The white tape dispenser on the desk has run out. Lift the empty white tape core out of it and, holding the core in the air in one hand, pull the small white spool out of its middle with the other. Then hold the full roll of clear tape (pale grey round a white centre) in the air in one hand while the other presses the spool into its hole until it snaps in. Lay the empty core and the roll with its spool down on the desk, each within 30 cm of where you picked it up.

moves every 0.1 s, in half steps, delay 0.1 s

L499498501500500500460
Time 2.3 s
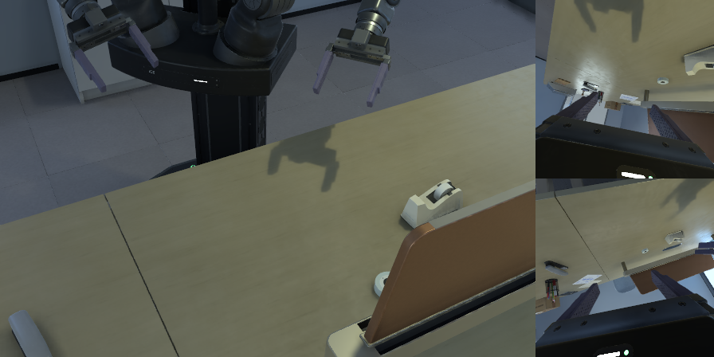C541 R434658516559548435578486560110e382574626 L544673522464550421591499458110e522572599

L504502499503500500460
R499498501 L514508492507498499460
L530516483514496498500
L548524472523494498460
L562534464528492498460
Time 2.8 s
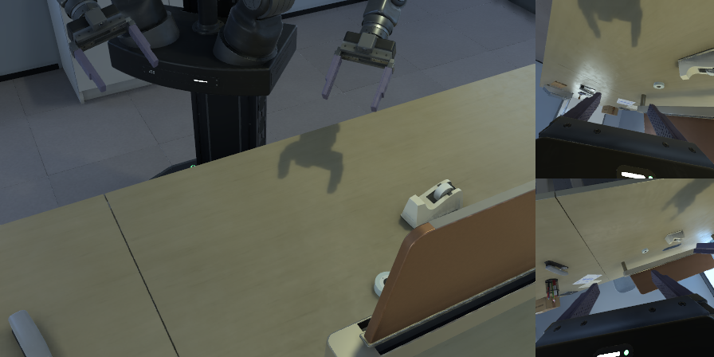C541 R434658516559548435578486560110e382574626 L549676519466557425591502460094e524573597

L569538460530488497460
L571540459530482497500
L571538459527476497500
L569538460523472495500
L566538463519470494500
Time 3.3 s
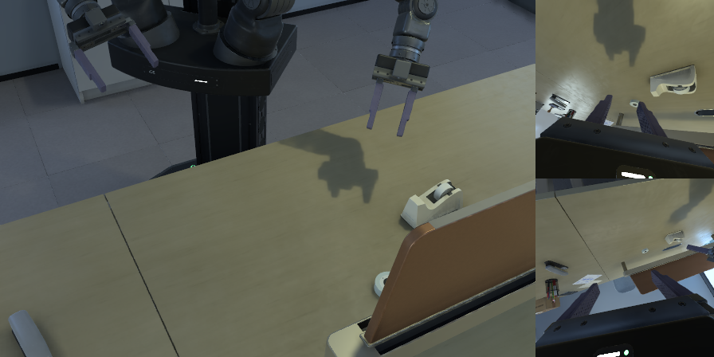C541 R434658515559548435578486560110e382574626 L568687508477576439597510476050e533577586

L561534465513468491500
L558532471512466489500
L552530474508466488500
L548528475505466485500
L543526479505468485500
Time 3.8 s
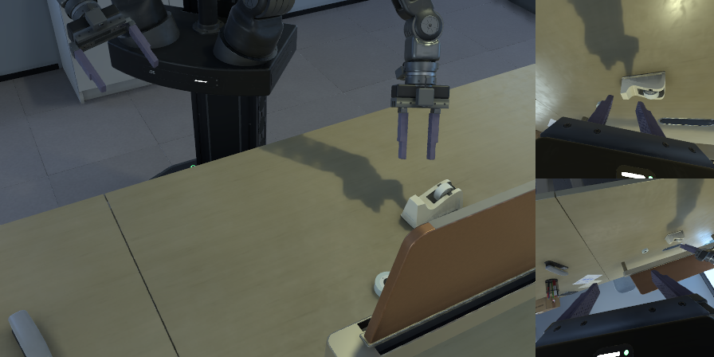C541 R434658515559548435578486560110e382574626 L585697498502584445600502507050e539581578

L540524482503468483500
L537522484501468480500
L533520486499470479500
L530518488499472479500
L527516491501474480500e502516470
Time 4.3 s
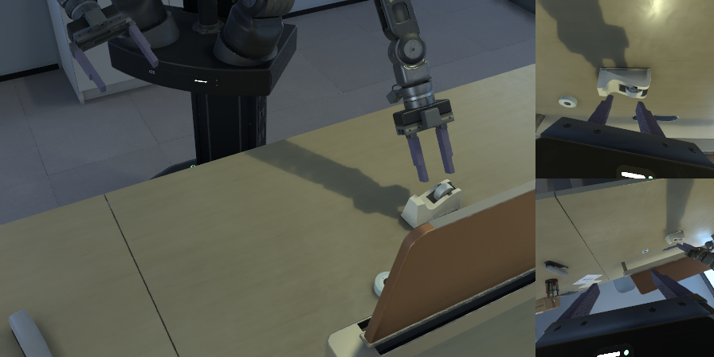C541 R434658515559548435578486560110e382574626 L596704493531582452592486536050e541584572

L520510495501480483500
L510504496500488489500
L506502500500492494500
L503498500
hold
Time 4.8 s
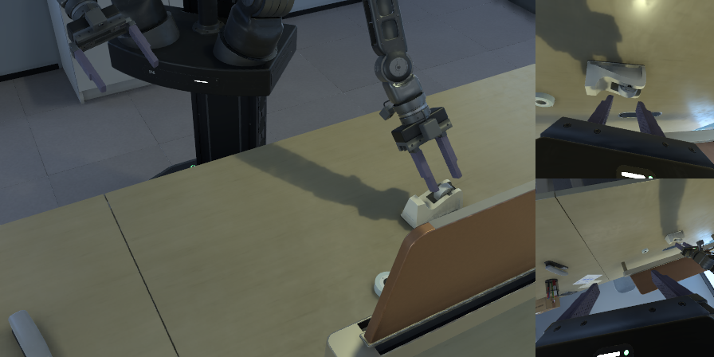C541 R434658515559548435578486560110e382575626 L600707491546578457584476548050e541588566

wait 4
L497496503
hold
hold
L500500503
L501508504
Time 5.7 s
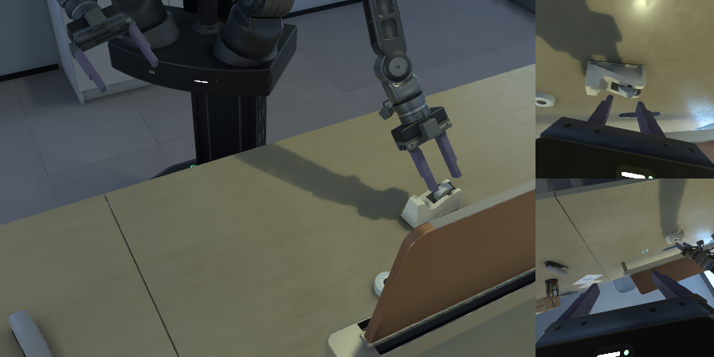C541 R434658515559548435578486560110e382575626 L600706491546578457584476548050e541587566

L503516506
L503520506499500499500
L504522507
L503522506
L503518503
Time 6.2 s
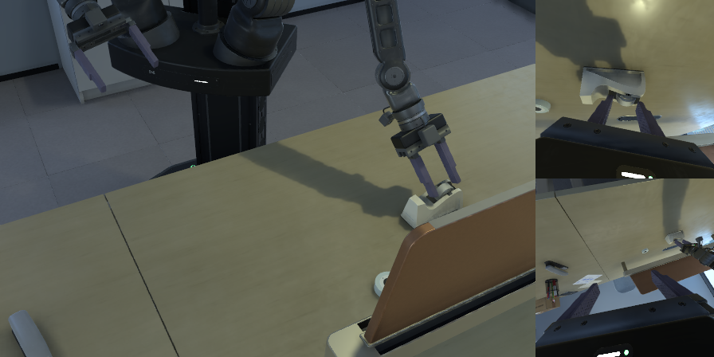C541 R434658515559548435578486560110e382575626 L601712493547577457584476548050e544590565

L503512503
L501508504
L501504504
hold
hold
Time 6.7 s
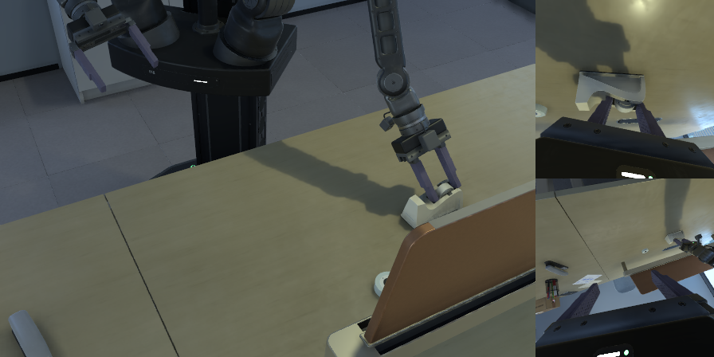C541 R434658515559548435578486560110e382575626 L602715493547577457584476548050e547592564

L497500503500500500460
L497500503500500500460
L497500503501500501460
L496502501501500501460
L496502501500500500490
L496502501499500501490
L497502503500500503490
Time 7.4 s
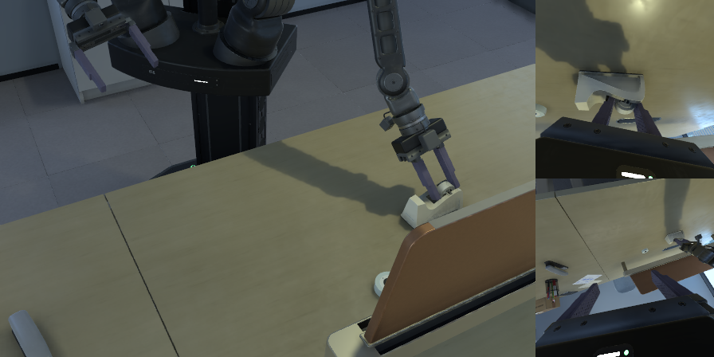C541 R434658515559548435578486560110e382575626 L602715493548577457584475548041e546592564

hold
hold
hold
hold
R499502499497498503460 L496492501
R499504493496494507460 L496480501
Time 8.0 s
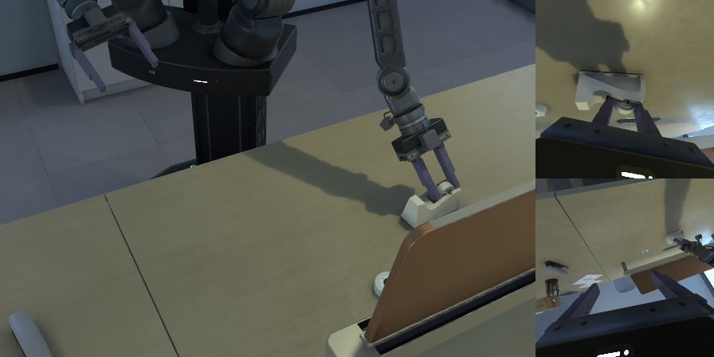C541 R434658515559548435578487561110e382575626 L602714493547577457584476548041e547592564

R496506484491490511460 L499458501
R492510477487488515500 L497442500
R491512473485486519460 L487438498
R491512470484484523460 L469446493501498504500
R493514469484482523460 L444466484503496509500
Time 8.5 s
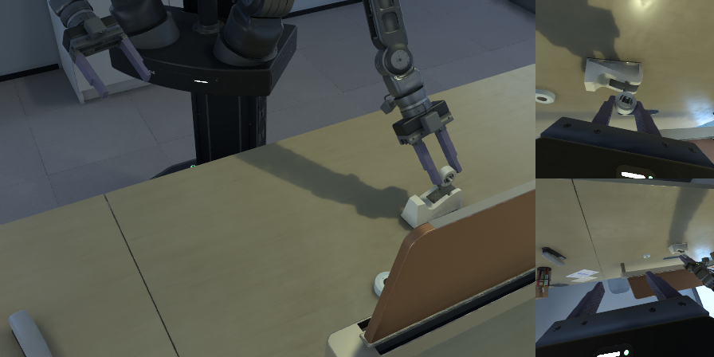C541 R433661509559550436571505570084e383575619 L599702492546578457584476548041e540586568

R493514469484482523460 L419482475502496511500
R493514469482484522467 L405492471501496513500
R493514469482484522500 L399496471501496516500
R493512469484484523500 L395496469501498516500
R493512469484484523500 L394496468502498514500
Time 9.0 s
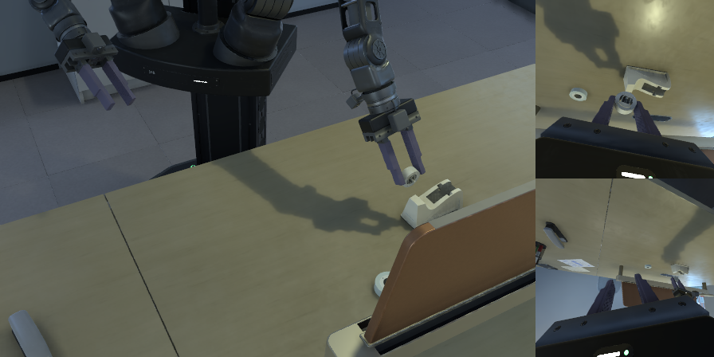C541 R431666499558552438555531578039e385576608 L575698484538583460585486551041e534582570

R493514469484484523500 L395496469502496514500
R493514469484486523500 L396496471501496516500
R493512469481486523500 L396496471501496516500
R493512469481484523500 L395494469502496514500
R493514469484484523500 L395494469502496514500
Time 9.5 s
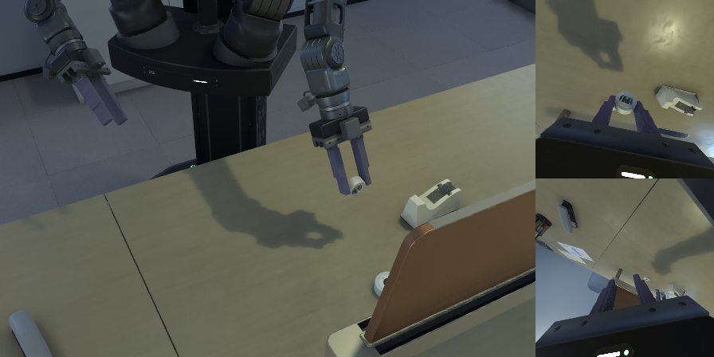C541 R429670490555555438533555577038e387578599 L546697475527588462584497554041e531582566

R494514467484486523500 L398496470501496516500
R494512467481486523500 L398496470501496516500
R495512469481486523500 L396494471501496516500
R493514469481486523500 L396494471501498516500
R493512469481486523500 L398494470502496514500
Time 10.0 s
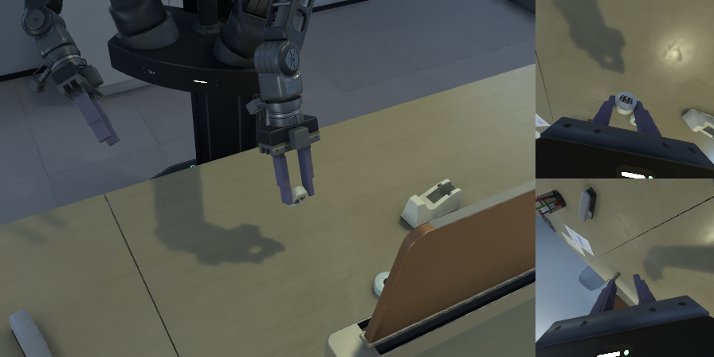C541 R428674480552557436507572569038e388582590 L517696466516592465581508558041e526585558

R494512467481486523500 L395494469502496514500
R497512467481486523500 L393494471501496516500
R495512469482486522500e511516471 L396494471501496516500
R495512469482486522500 L398494472500496514500
R497512467479486522500 L396494471500498514500
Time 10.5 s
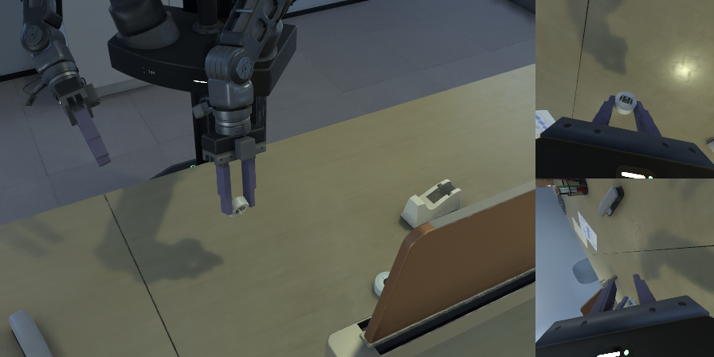C541 R427678470549556433480582554038e390586583 L488695457504594467577518561041e519590547

R494512467479486522500 L396494471501496516500
R494512467479484522500 L396494471501496516500
R497512467481484523500 L396492471501496516500
R497512467479486522500 L396492471501496516500
R498512469481486521500 L398492472501496513500
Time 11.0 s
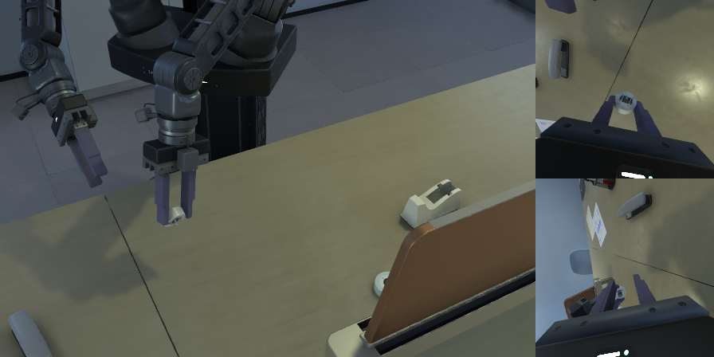C541 R426682460547553430456583533038e391592575 L459694448492595469571527564041e509598537

R500514467482486519500 L400494475501496513500
R505516465484488515500 L410494477500496514500
R512518466490494510500 L434494482500498511500
R517516471494498505500 L459496489
R513512479 L483498497500500503500
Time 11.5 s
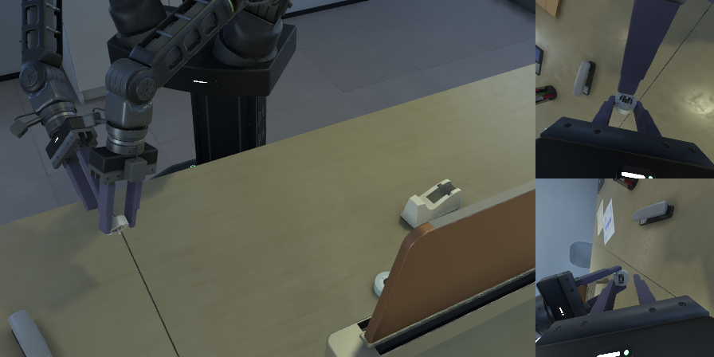C541 R428687450547551428441579517038e392599567 L436693441483594470566534567041e496609530

R506508489500500500500
R504502496
R501500499
hold
hold
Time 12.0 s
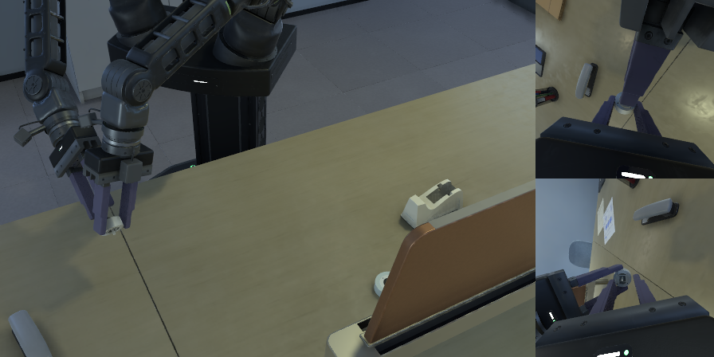C541 R429689447547550428441579517038e394603564 L435693441482594470566534567041e495611529

R500498503 L500498503
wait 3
R501498504 L501498501
R501496504
hold
R500498503
hold
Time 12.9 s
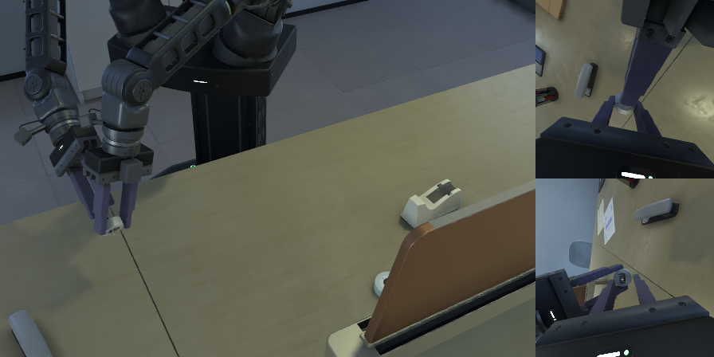C541 R429689448547550428441579517038e394603564 L435693440482594470566534567041e495611529

hold
R501498499503504494500
R506500495509506489500
R510502490512510483500
R513502488513512479500
R512502489510508485500
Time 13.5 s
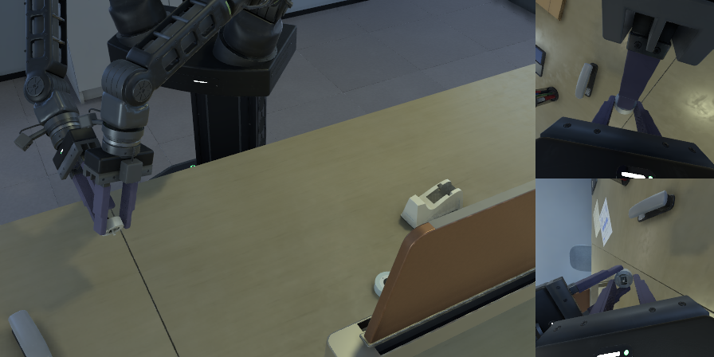C541 R431689446548551428451583526038e394604563 L435693440482594470566534567041e495611529

R509502489506504492500
R506504492
R504502496
R501500499
hold
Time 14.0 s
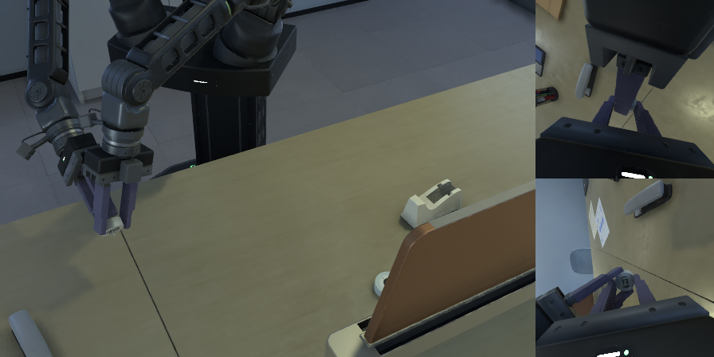C541 R433691443549551429456584531038e396607561 L435693440482594470566534567041e495611529

hold
R501500501500502500462
hold
L500496503
R500498503
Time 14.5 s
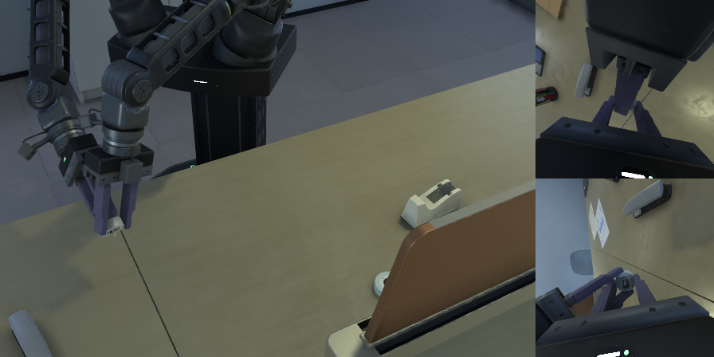C541 R433691443548551429457584531036e396607561 L435693440482594470566534567041e495611529

hold
hold
hold
R500496503499500501500
R498494507499502501500
R497492511497504500500
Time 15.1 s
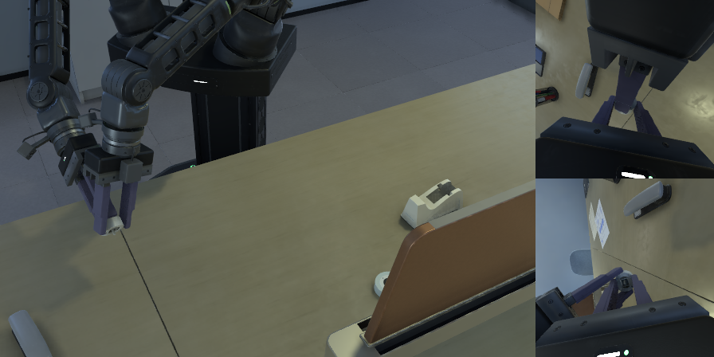C541 R433691443547551429456584531030e396607561 L435693441482594470566535567041e495610529

R495490515497502500500
R492486518
R491484522
R485480528
R484482526
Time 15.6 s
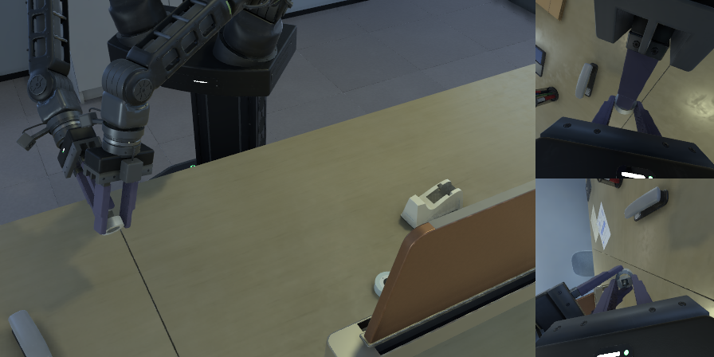C541 R431688447546551427456585531030e394603564 L435693440482594470566534567041e495610529

R486484524
R491486519
R494492511
hold
hold
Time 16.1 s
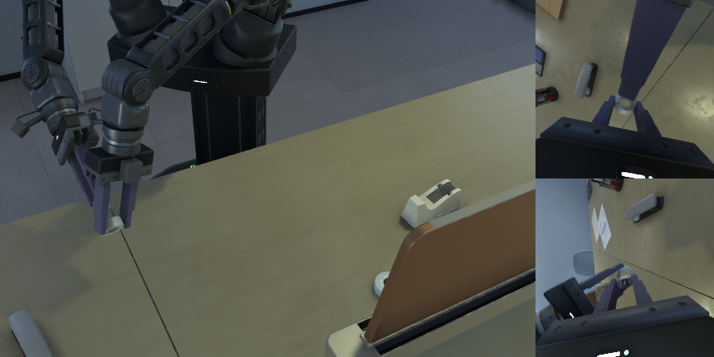C541 R428685451546551427456584531030e392599568 L435693440482594470566534567041e495611529

hold
R501498504499498501500 L510500507500506497500
R501496507499496501500 L521502513502512496500
R501494510497494503500 L536506518504522493500
R502494511496490507500 L547510524506530489500
R502494514494486508500 L554512526508532488500
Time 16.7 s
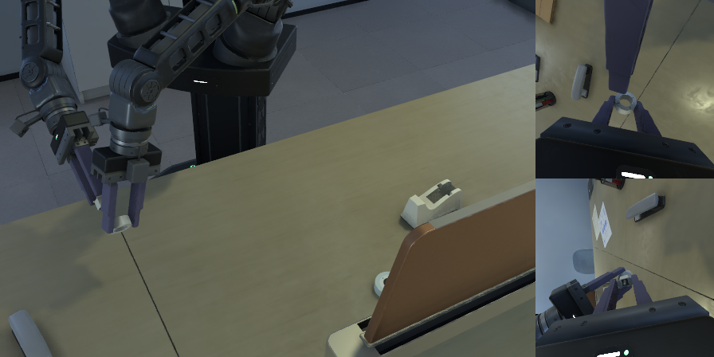C541 R428685452548550428454584529030e391598568 L439694443482595473573531561041e498610529

R502492517493482510500e503498500 L553512527508534488500
R499492520493480510500 L556510527506534486500
R501490518491480511500 L554510529506534486500
R499492520491482511500 L554512529508534488500
R501492521493480510500 L554510526508534488500
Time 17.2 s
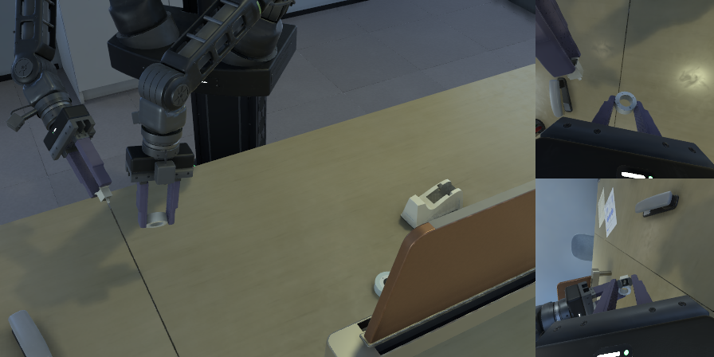C541 R428683456555550433443581514030e391597570 L454697450487598484592517535041e507608530

R499492520493480510500 L554512526508534488500
R501492518491480511500 L556512527506534486500
R502492520491480511500 L556510527505534487500
R501490521493482510500 L557508526506534489500
R499490520493482510500 L556510525508534488500
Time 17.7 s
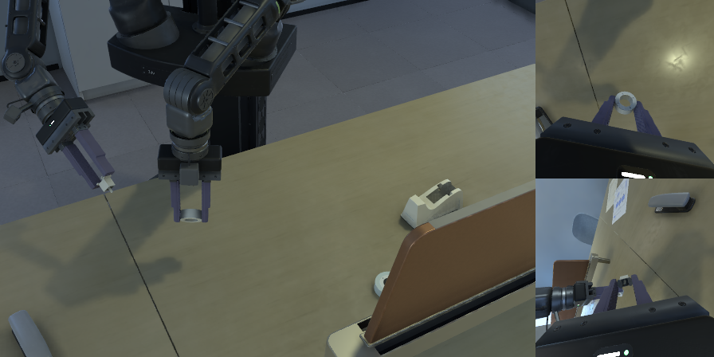C541 R428681461562551440434575496030e390596571 L470701457496600493600504503041e514607531

R501492518491480511500 L556512525506534486500
R501492518491480511500 L556510525506534486500
R499492520493480510500 L556510527506534486500
R501492521493480510500 L557510526506534486500
R501492521490480510500 L556510525508534488500
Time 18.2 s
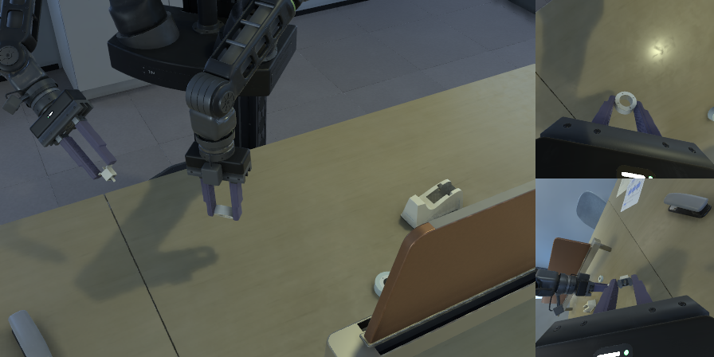C541 R428679466567553448429567477030e389595572 L486704464507600499595493470041e520606533

R499492520490482510500 L556510525508534488500
R499492520493482510500 L556510525506534486500
R499492520493480510500 L556510525506534486500
R499492520491480511500 L556508525506534486500
R499492520491480511500 L557508523506534486500
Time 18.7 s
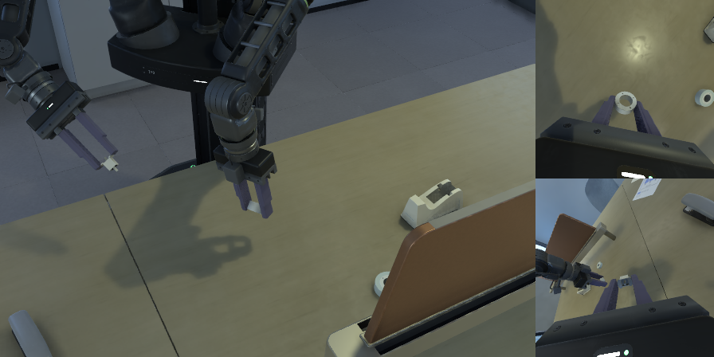C541 R429677471571556456429557459030e388595573 L502708470519598501578485439041e525604536

R501492521493480510500 L554510523506534489500
R499492520493482510500e508496500 L554510523506532489500
R498492521491482511500 L556508525506532486500
R499492520491480511500 L557508523506534486500
R498492521491480511500 L556510522506534486500
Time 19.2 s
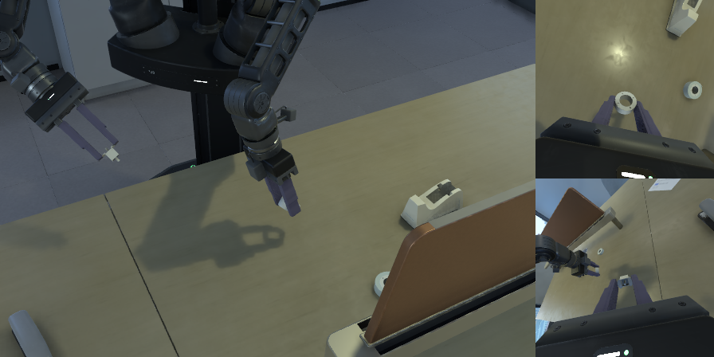C541 R428675476572560465433546442030e389593574 L517711476531595498552482417041e529600541

R499492520493480510500 L556508522506534486500
R498492521493480510500 L554508523508534488500
R498494521491482511500 L554508523506534489500
R499492520491482511500 L553510522505534487500
R499492520491480511500 L554508520506534486500
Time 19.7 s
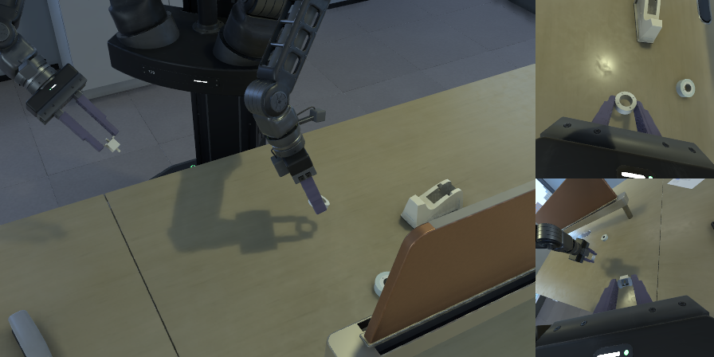C541 R428674481571565473441534426030e390592575 L533714482541591492519483403041e533597546

R496494520493480510500 L556510522506534486500
R496494520493482510500 L553508522505534487500
R498492518493482510500 L553508522506534489500
R498494515494484508500 L554508520506534486500
R498496513496488507500 L553510522506534486500
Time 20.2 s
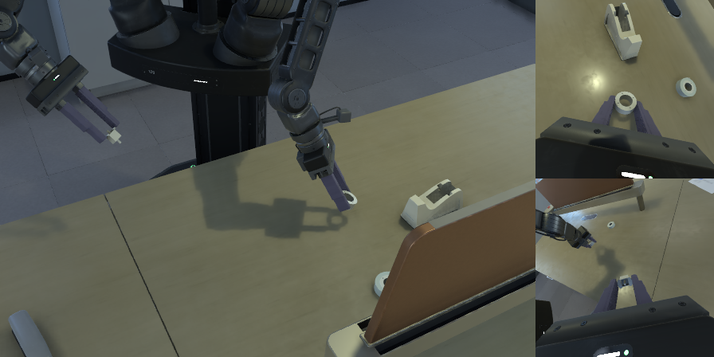C541 R428672486569570481453522414030e390590576 L549717488548586482484489402041e536594551

R498496510496492504500 L553508522506534486500
R500496508497496503500 L552508520505532487500
R500498506499498501500 L545514519505528490500
L533520515504522493500
L518526508503512494500
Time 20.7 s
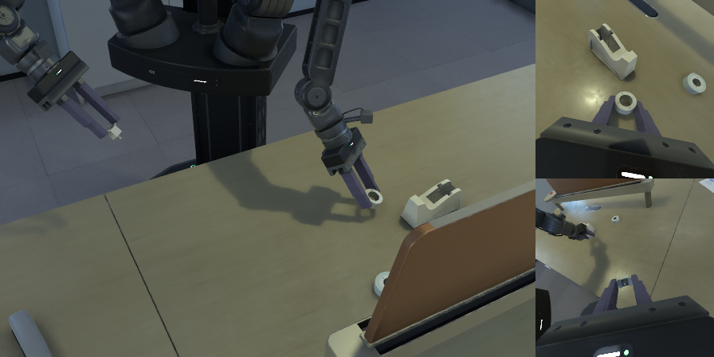C541 R427672488567572483459518411030e391590577 L563721493550582471453498412041e539593555

L506526503500504497500
L500518503
L500506503500500500515
hold
hold
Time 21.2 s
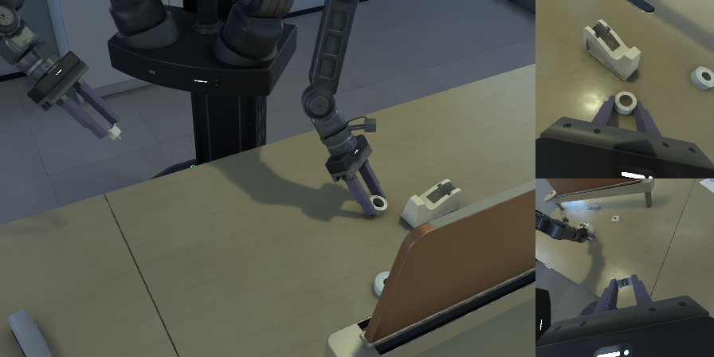C541 R427672488567572483459518411030e391590577 L565726494551580469448500414041e541596553

hold
hold
hold
hold
hold
L499490501
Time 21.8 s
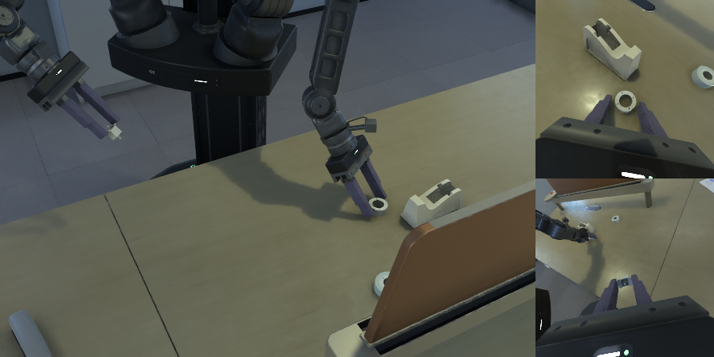C541 R427672488567572483459518411030e391590577 L565726494550581470448500415056e541596553

L497478503499500499520
L496460501
L495448494499502499500
L494454473496510498500
L498466448494516497500
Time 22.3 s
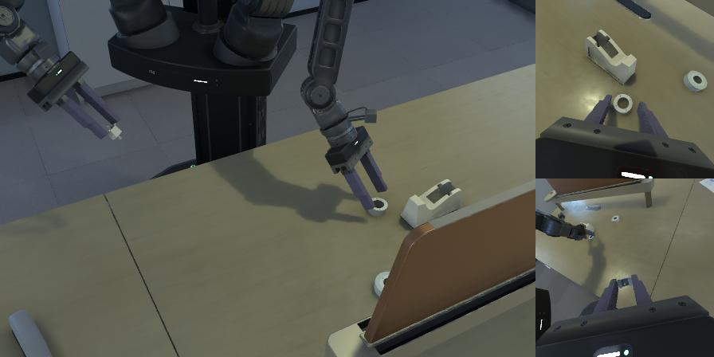C541 R427672488567572483459518411030e391590577 L565719493551580469447500415058e539591557

L500482421493522493500
L501496404490528490500
L501502395488532490500
L499502394486532491500e517542465
L499500394488532490500e518546467
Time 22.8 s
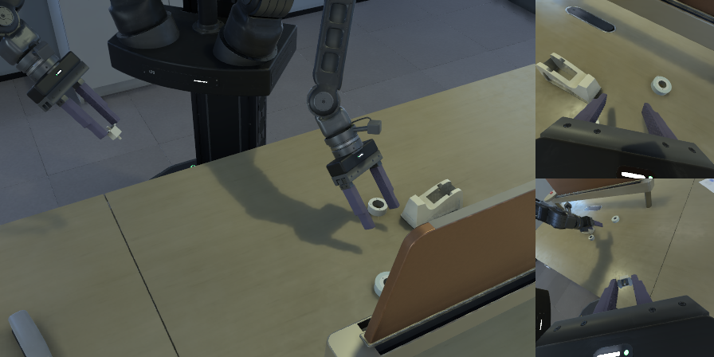C541 R427672488567572483459518411030e391590577 L565715470547574452429499429076e539595552

L501500395488532490500
L498500401486530491500
L497500412489526491500
L498500436492520494500
L498498463494514497500
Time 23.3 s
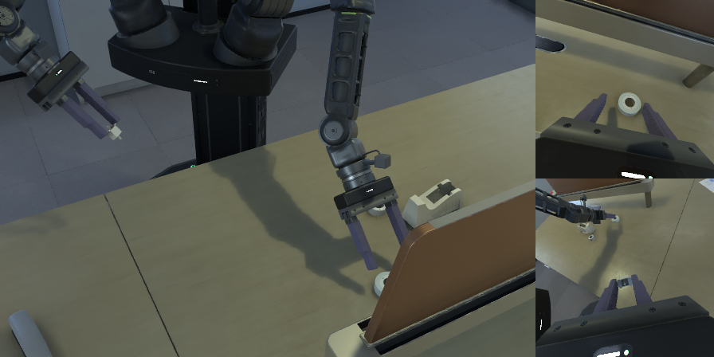C541 R427672488567572483459518411030e390589577 L565716442537564433413500452076e543608543

L501498483
hold
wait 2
L499496501
hold
L497498503499502499496
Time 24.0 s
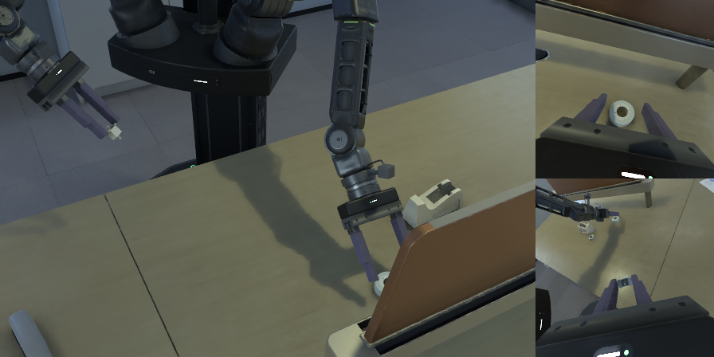C541 R427672488567572483459518411030e390590577 L565716437534562429410500457076e544611542

L496502507
L497512506
L501526499
L504532493
L503530494
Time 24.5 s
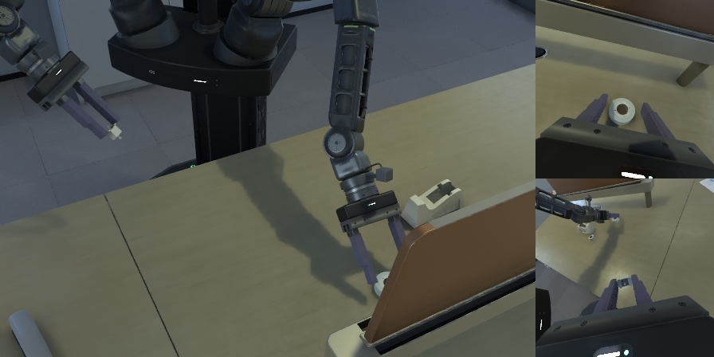C541 R427672488567572483459518411030e391590577 L565720437533562429409500458072e545613541

L502522496
L500512500
L500502503
L497500503
hold
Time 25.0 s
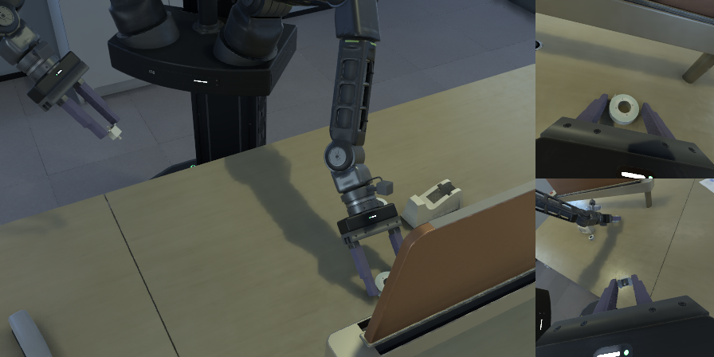C541 R427672488567572483459518411030e391589577 L566725435533562429409500458072e545618539

hold
L500496503499500499460
L500496503499500499460
L499498501500500500460
hold
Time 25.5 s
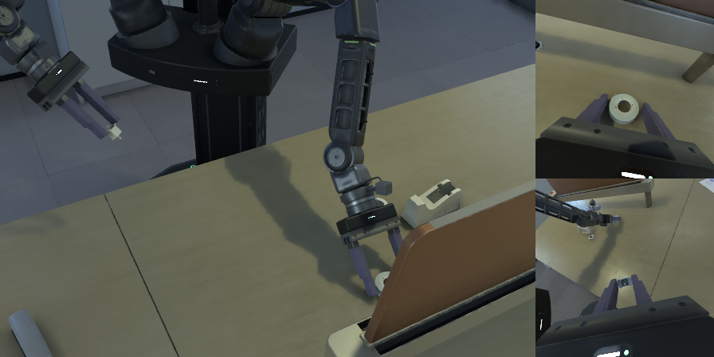C541 R427672488567572483459518411030e391590577 L566725435534561428409500458072e546619539

hold
L500496503500500500460
L500496503500500500490
L500496503500500500490
L499498501500500500490
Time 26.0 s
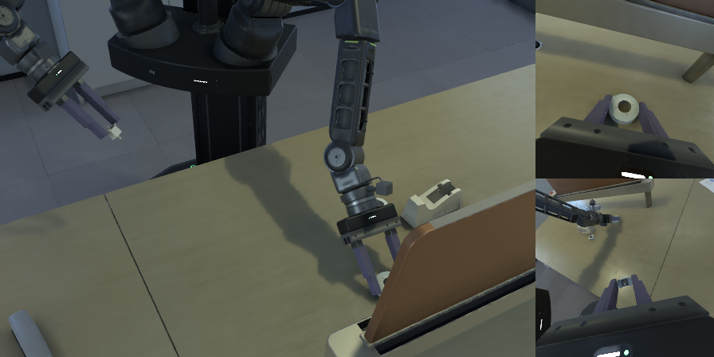C541 R427672488567572483459518411030e391590577 L566725435534562429409500458057e545618539

hold
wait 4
R501500501 L498486504
R503502500 L497474503
R509502497 L488462505500504497500e500476514
R513504496500498500500 L474454510500510494500e498466518
